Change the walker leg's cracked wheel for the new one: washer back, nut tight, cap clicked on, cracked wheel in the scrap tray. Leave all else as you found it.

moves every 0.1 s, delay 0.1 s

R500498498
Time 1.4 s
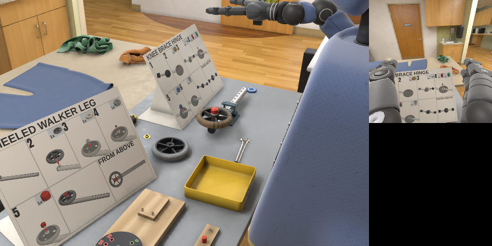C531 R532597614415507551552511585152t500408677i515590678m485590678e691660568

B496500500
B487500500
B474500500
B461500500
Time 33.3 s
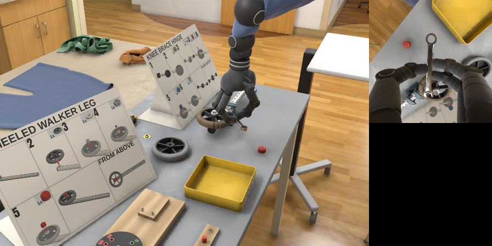C531 R536661526500600500409500458005t500484659i515512660m485512660e636545558

R485500514501480500500
R485503514501480500500e488499497
R486506513501480500500e489500498
R489510510500481501500e489504499
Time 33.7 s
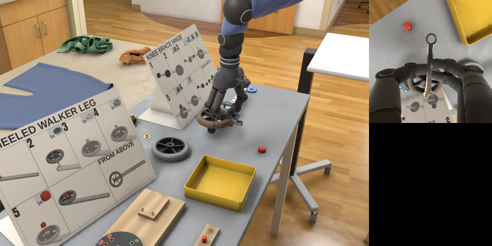C531 R530664532500600500426500433005t500484659i515512660m485512660e631544557

R492515507500483501500
R496518504500489501500
R498516501501496500500
R500509499
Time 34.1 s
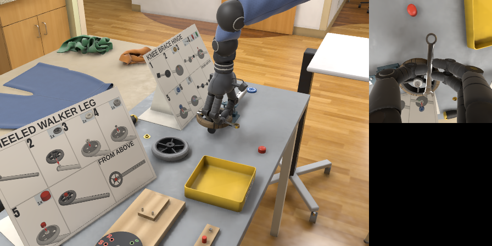C531 R528671534500600500435500424005t500484659i515512660m485512660e628547557

hold
hold
hold
hold
R500499499
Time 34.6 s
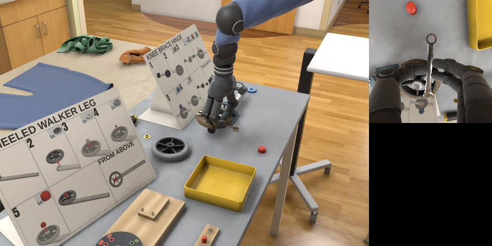C531 R528671534500600500435500424005t500484659i515512660m485512660e627547557

R500500499
hold
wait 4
Rt500504498i500497499m500497499
R500499499t500499500i500499500m500499500
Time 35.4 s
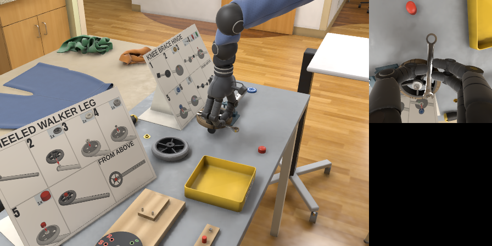C531 R528671534500600500435500424005t500484659i515512660m485512660e627547557

Rt500498500i500502500m500502500
R500498499t500497500i500503500m500503500
R500497499t500495500i500506500m500506500
R501496498t500492500i500510500m500510500
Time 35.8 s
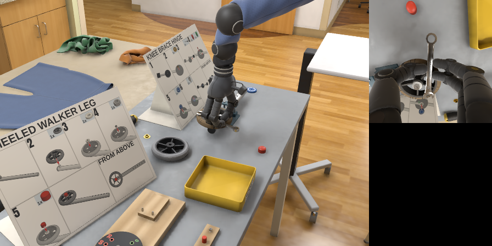C531 R528671534500600500435500424012t500481659i515515660m485515660e627547557

R506497494
R511497491t500497499
R514500488
R514503487e510502503
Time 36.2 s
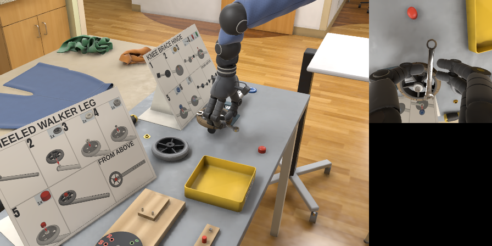C531 R532671531500600500435500424025t500475658i515523660m485523660e630547558

R510507491e505504503
R504509496499500500500e501507503
hold
R500502499
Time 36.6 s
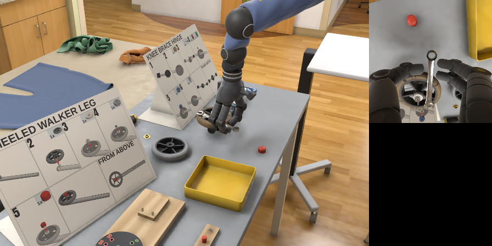C531 R534674530500600499435499424026t500475658i515523660m485523660e631549559

hold
hold
hold
hold
Rt500506501i500495500m500495500
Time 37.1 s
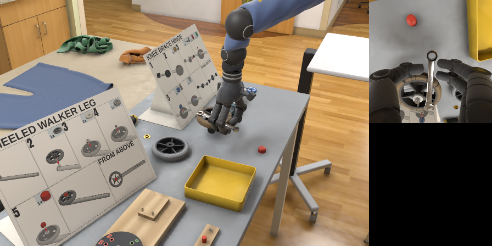C531 R535674530500600499435499424025t500475658i515523660m485523660e632549559

hold
Rt500505500i500495500m500495500
Rt500503500i500495500m500495500
Rt500503500i500495500m500495500
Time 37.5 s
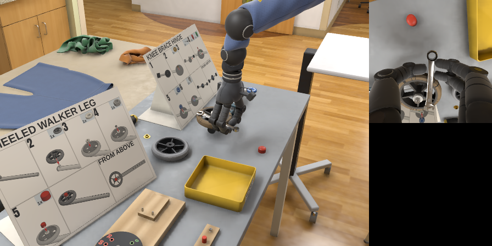C531 R535674530500600499435499424012t500481659i515517660m485517660e632549559

Rt500503500i500495500m500495500
Rt500499500i500495500m500499500
Rt500503497i500497498m500497498
Rt500508494i500494496m500493496
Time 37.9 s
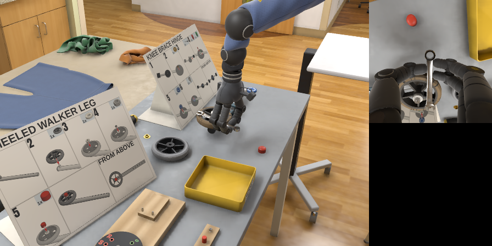C531 R535674530500600499435499424010t500481659i515513661m485515660e632549559

Rt500513492i500492494m500490494
Rt500511494m500491495
Rt500511495i500491496m500490496
R500498498
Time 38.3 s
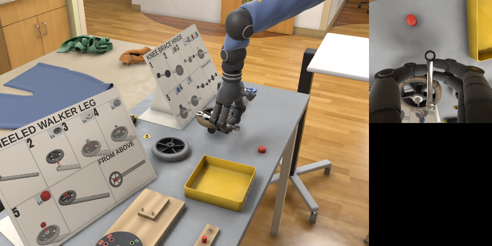C531 R535674530500600499435499424007t500484658i515513659m485514660e632549559

Rm500490495
Rt500511494
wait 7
R500491498
R501484498
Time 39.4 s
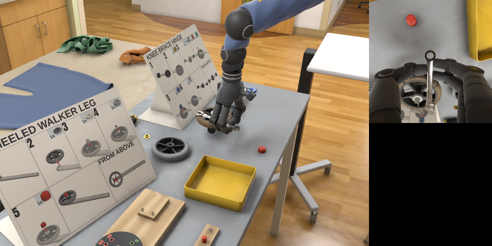C531 R534672529500600499435499424007t500484658i515513660m485514660e632548559

R506479498
R511480497
R519486496501501500500
R524494494e520498502
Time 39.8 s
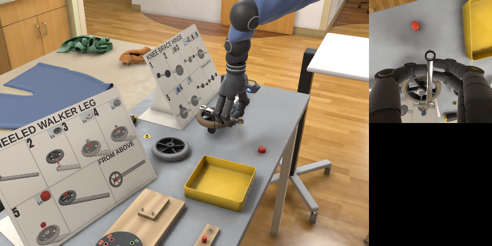C531 R539666529500600500434500425007t500484658i515513660m485514660e638545559

R527499494500501499500
R525499494500501499500
R519502495
R512505496
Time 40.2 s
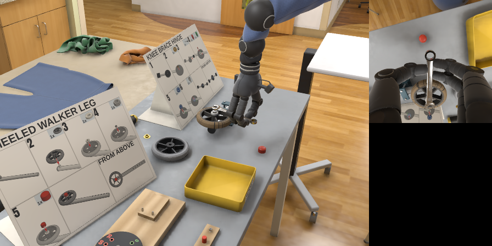C531 R550667527500600500433500425007t500484658i515513660m485514660e646546560

R506504497
R502501499
hold
hold
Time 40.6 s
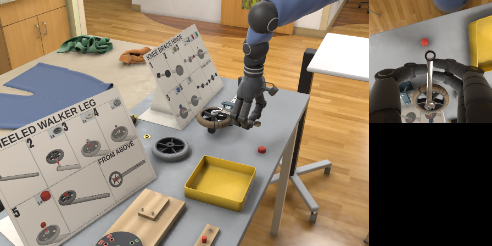C531 R551668527500600500433500425007t500484658i515513660m485514660e647547561

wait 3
R500499499
R500500499
R500502499
R500503498
R500503498
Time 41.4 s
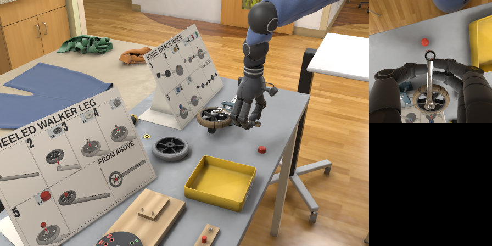C531 R551670527501600500433500425007t500484658i515513660m485514660e646547561

R500502499
R500501499
hold
Rt500510495i500491495m500489494
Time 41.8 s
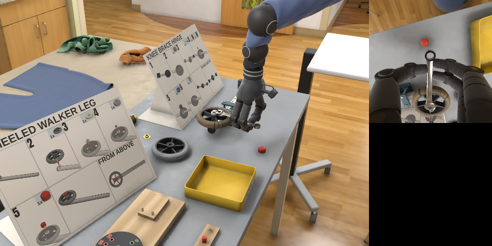C531 R551671527501600500433500425007t500484658i515513660m485514660e646548561

hold
hold
R498498500
R496498500
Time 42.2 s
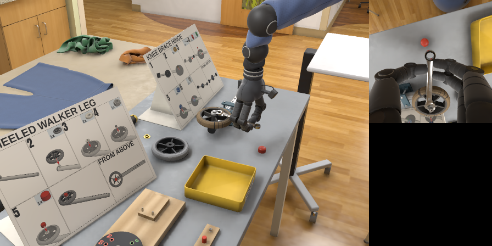C531 R550671527500600500433500425007t500483658i515513659m485514660e646548561

R496498500
R495498501
R500498499
hold
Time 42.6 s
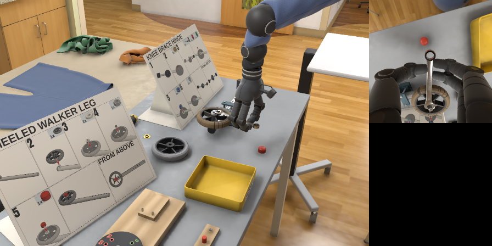C531 R549671528500600500433500425007t500483658i515513659m485513660e645548561

hold
hold
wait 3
R499499499
R498499500
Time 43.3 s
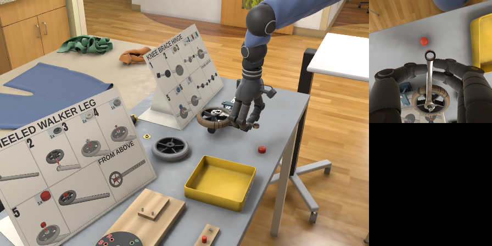C531 R550671528500600500433500425007t500483658i515513659m485513660e645548561

R497498500
R497498500
R497498501
R497499501
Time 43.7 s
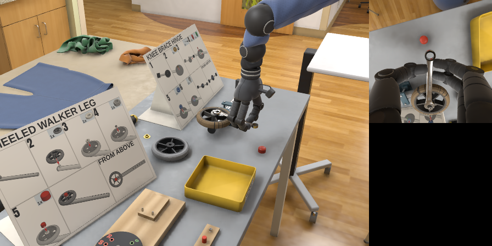C531 R548671528501600500433500425007t500483658i515513659m485513660e644548561

R497498500
R497498500
hold
R499499499
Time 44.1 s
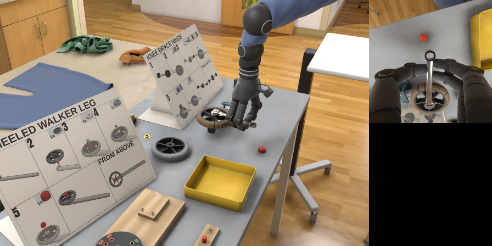C531 R547671529501600500433500425007t500483658i515513659m485513660e643548561

R500499499501501501500
hold
hold
R500498498500500500500
